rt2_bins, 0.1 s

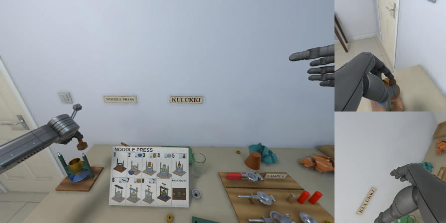R 353 -298 695, 87 45 -21, 43 -89 -15, 96, tips 15 -12 123, 21 106 124, 4 106 125, -13 107 122, -28 104 102. L 572 493 324, 59 -4 -81, -6 -100 0, 5, tips 15 -32 124, 16 -60 125, 7 -45 62, -10 -43 56, -22 -42 50. Base. Camera 84 3 693, 91 2 -40, 2 -100 0

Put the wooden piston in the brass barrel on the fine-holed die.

0 128 128 128 128 128 128 0 128 128 128 128 128 128 128 128 128 128 128 128 128 128 128 125 143 122 128 128 131 255 128 128 128 128 128 128 128 128 128 128 128 128 128 128 128 128 128 128
